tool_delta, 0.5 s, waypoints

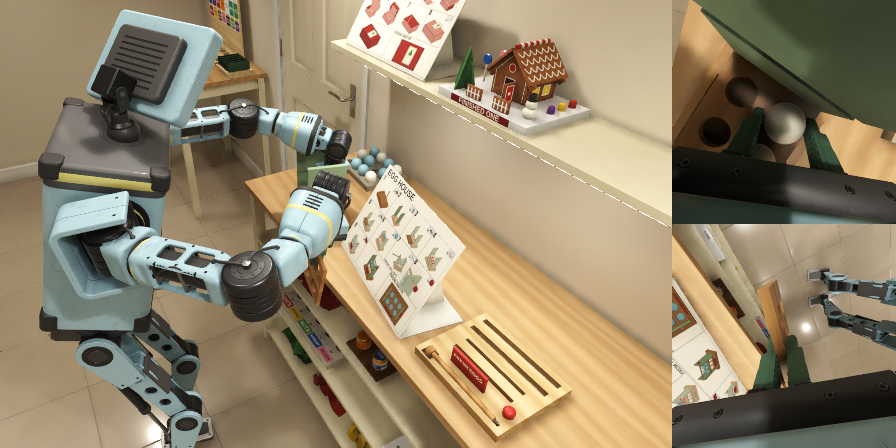R -38 784 956, -16 98 7, -94 -13 -32, 9. L -23 918 1501, -21 94 28, 81 1 59, 48. Base. Camera 999, 1 58 81, 100 -1 0

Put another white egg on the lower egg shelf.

R499500498500500500491 L507499483499500498501 B500500500
